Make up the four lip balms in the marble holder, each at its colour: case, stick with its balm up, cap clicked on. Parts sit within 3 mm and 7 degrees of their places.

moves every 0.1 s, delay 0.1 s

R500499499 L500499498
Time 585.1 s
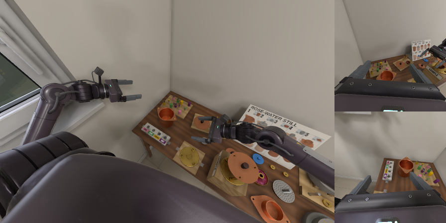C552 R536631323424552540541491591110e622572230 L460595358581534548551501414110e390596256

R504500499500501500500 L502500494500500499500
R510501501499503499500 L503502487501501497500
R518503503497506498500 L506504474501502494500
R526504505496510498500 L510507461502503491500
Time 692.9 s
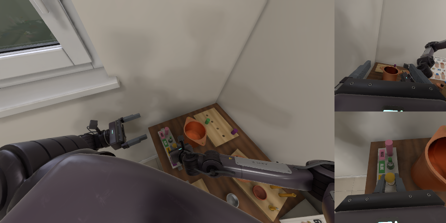C552 R508660309473575560591500541025e604584257 L473603311592496538538489408110e419599210

R500510499
R500512499
R500512499499499500500
hold
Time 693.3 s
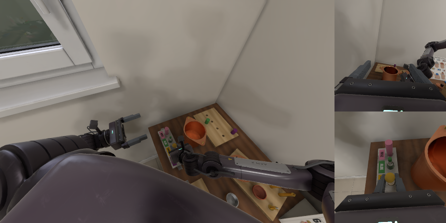C552 R508660309473575561591499541025e604584258 L473603312592496538538489408110e419599210

R500507500
R500502500
hold
R500501499
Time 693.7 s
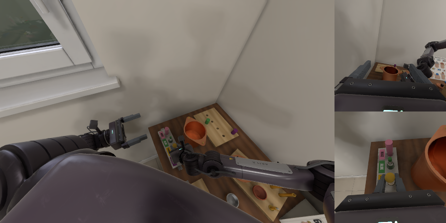C552 R509660309472575560591500542025e605584257 L474603311592496538538489408110e419599210

hold
hold
R499501499500500500510
hold
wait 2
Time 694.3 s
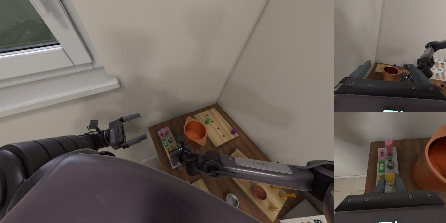C552 R508660309473575560591500542027e604584257 L473603311592496538538489408110e419599210

R500500499
hold
R501495499
R501488499
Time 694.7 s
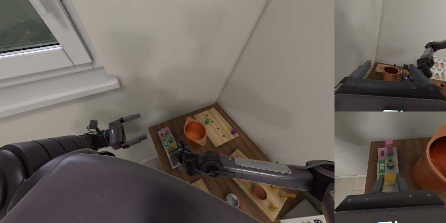C552 R508660309472575560591500542035e604584256 L473603311592496538538489408110e419599209

R501478500
R502467501
R508460506500499500500
R517459513500497500500
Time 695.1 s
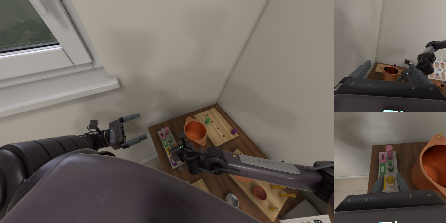C552 R509651309472575560591500542035e607582255 L473603311592496538538489408110e419599209

R526462520500496500500
R531467526500496500500
R534474530500496499500
R537482532500495499500
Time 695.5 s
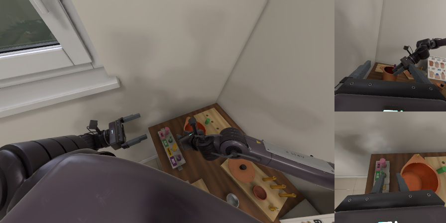C552 R519634318469575558588500547035e613573251 L473603311592496538538489408110e419599209

R539489533500495500500e512482488
R540496533500495501500
R541501532500494500500
R541506531500493500500
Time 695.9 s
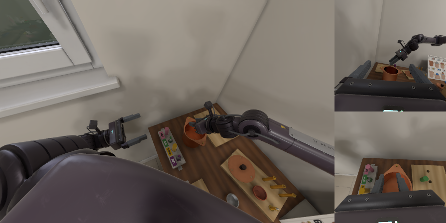C552 R536629333465575555585500553035e618566247 L473603311592496538538489408110e419598209

R540512530500493500500
R539518528501493500500
R535526525501495500500
R531535521500497500500
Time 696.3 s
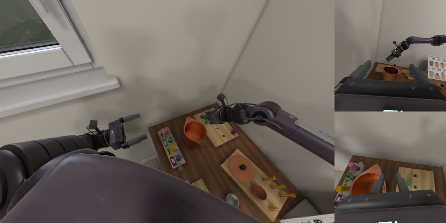C552 R554635346459575551578500562035e618565247 L473603311592496538538489408110e419598209

R525537516500497500500
R520534512
R513526507
R508517504
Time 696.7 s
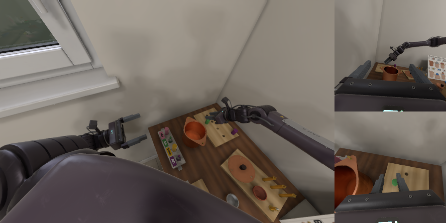C552 R565650354456575549575500566035e614571251 L473603311592496538538489408110e419598209

R504509502
hold
hold
hold
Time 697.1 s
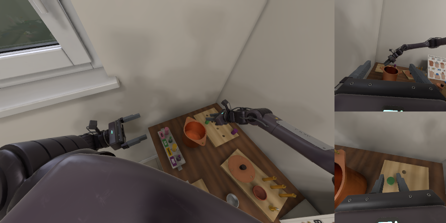C552 R568655356457575550575500566035e612573253 L473603311592496538538489408110e419598209

R500507499
R500515499
R499519499500499500500
R499519499
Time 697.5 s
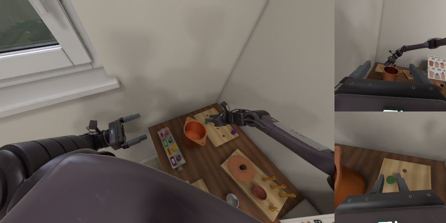C552 R568660356457575549575500566035e611574254 L473603311592496538538489408110e419598209

R500515499
R499510499500500500484
R500506499
R500503498
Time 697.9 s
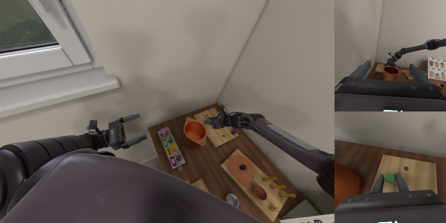C552 R568666356456575549575500566034e608577255 L473603311592496538538489408110e419598209

R500501499
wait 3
R500500499500500500490
hold
hold
R500493499
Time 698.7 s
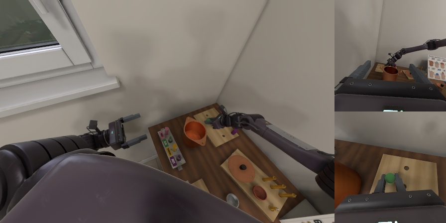C552 R568666356456575549575500566025e608578255 L473603311592496538538489408110e419598209

R500484499
R499469499500501500500
R496458497500503500500
R488453493500505500500
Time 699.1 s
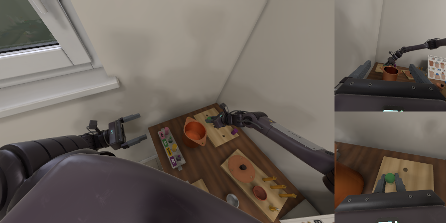C552 R568660356457575549575500566024e611575253 L473603311592496538538489408110e419598209

R479454488500507500500
R472457484500508500500e510485490
R468463480500509500500
R465469476500509500500
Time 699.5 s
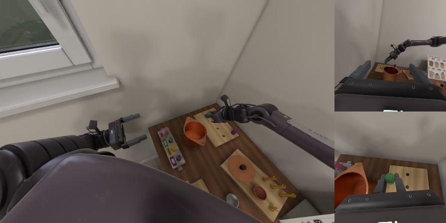C552 R559640351462575554582500558024e616568248 L473603311592496538538489408110e419598209

R463475473500508500500
R461482471500507500500
R459489469500507500500
R458497469500507500500
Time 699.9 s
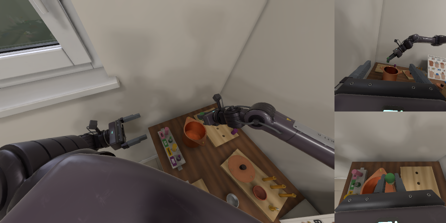C552 R543629340470575558589500547024e618566247 L473603311592496538538489408110e419598209

R458503469500507500500
R459511469500508500500
R461517469500508500500e476516524
R463521470500508500500
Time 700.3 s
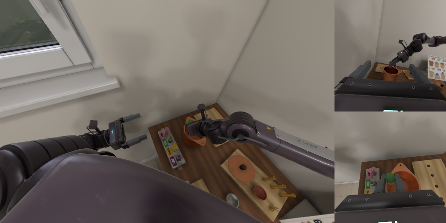C552 R525630327476575561593500536024e612571254 L473603311592496538538489408110e419598209

R467525472500508500500
R472525476500507500500
R478522481500505500500
R486516487500503500500
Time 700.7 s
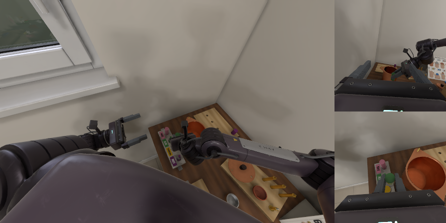C552 R510640315484575564597500525024e601581262 L473603311592496538538489408110e419598209

R492509491500502500500
R497504495
hold
hold
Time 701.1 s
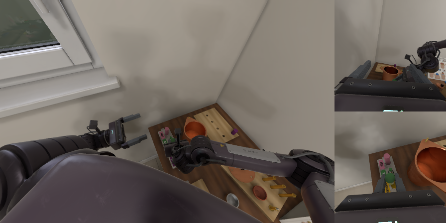C552 R506646311486576564598500521024e596585264 L473603311592496538538489408110e419599209

hold
hold
R499501507
R497502514
R496503518
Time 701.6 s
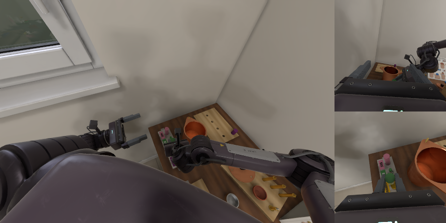C552 R506646312486576564598500521024e596585265 L473603311592496538538489408110e419599209

R496504519
R497505516
R497505510
R499504505
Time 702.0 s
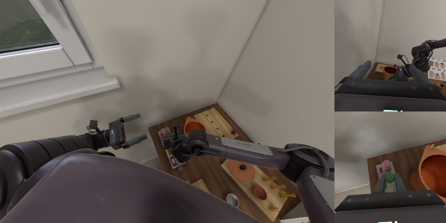C552 R504648321486576564598500521024e593583268 L473603311592496538538488408110e419599209

R500504501
R500508499
R500512499
R501514499
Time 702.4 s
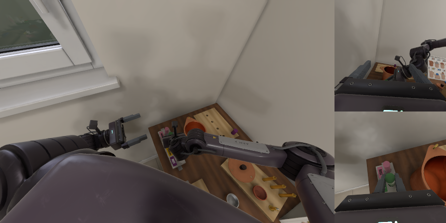C552 R503651322486576564598500521024e592583269 L473603311592496538538489408110e419598209

R501514499
R501511499
R501509499
R500508498
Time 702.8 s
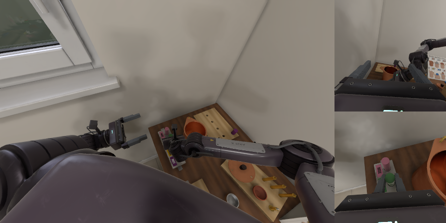C552 R504657322486576564598500521024e591582270 L473603311592496538538488408110e419598209

R500507498
R500503499
hold
hold
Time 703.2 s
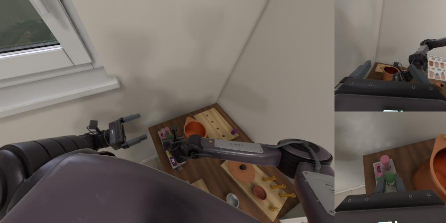C552 R503659323486575564598500521024e590582271 L473603311592496538538489408110e419599210

hold
hold
R501505499
R501508499
R501510499
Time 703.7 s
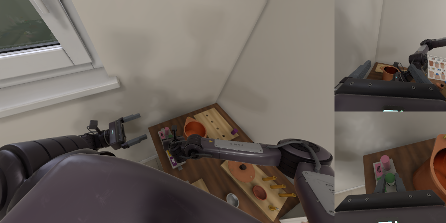C552 R503659323486575564598500521024e590582271 L473603311592496538538489408110e419599210

R501513499
hold
hold
R501507500
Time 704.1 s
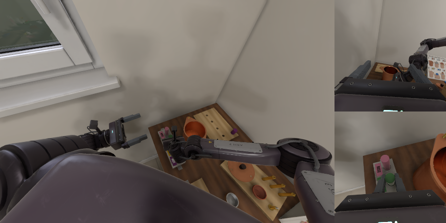C552 R503660323486574565598500521024e590581272 L474603312592496538538489408110e419599211

R501503499
R501502499
hold
hold
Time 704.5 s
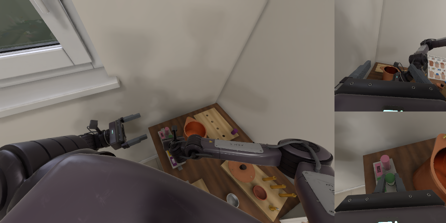C552 R503659322486575564598500521024e591582270 L474603311592496538538488408110e419599209

R501502499500500500511
hold
hold
hold
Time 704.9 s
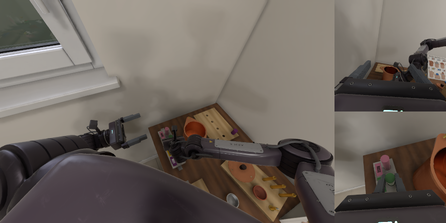C552 R503659322486575564598500521025e591581271 L473603311592496538538489408110e419599210

R500498499
R500492498
R500484498
R501473499500501500500
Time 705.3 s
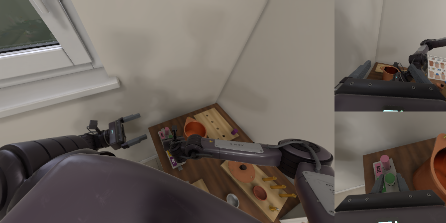C552 R504659322486575564598500521035e591582270 L473603311592496538538489408110e419598209

R505464499
R517460500500503500500
R529460501500506500500
R539465503500506500500
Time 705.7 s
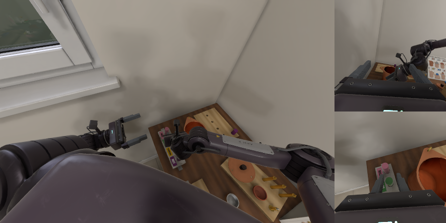C552 R507644322487576564598500519035e595584266 L474603311592496538538488408110e419598209

R545472504500506499500
R549480505500507499500
R552487506500506500500
R553494506500505500500
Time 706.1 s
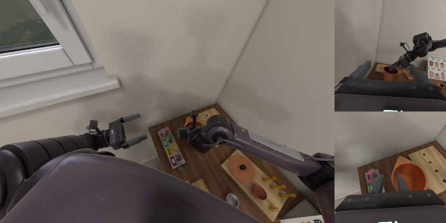C552 R525632324494576565600500510035e604581259 L473603311592496538538489408110e419598209

R553500506500505500500
R552505507500506500500
R552509507500505500500
R551513506500505500500
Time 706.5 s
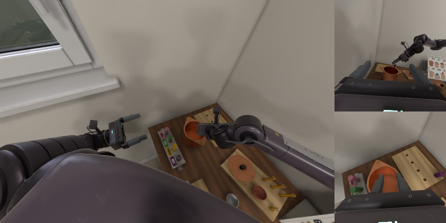C552 R549632328499576565600500501035e616575244 L473603311592496538538489408110e419598209

R550516506500505500500
R549518506500505500500
R549519506500506500500
R548520506500507500500
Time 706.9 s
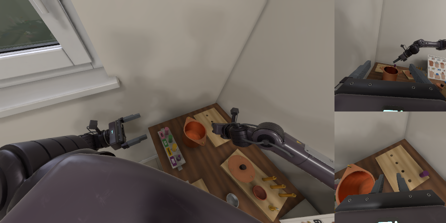C552 R571639331504576565600500494035e622573231 L473603311592496538538489408110e419598209

R548521507500507500500
R548521507500507500500
R546521506501506500500
R540517504501505499500
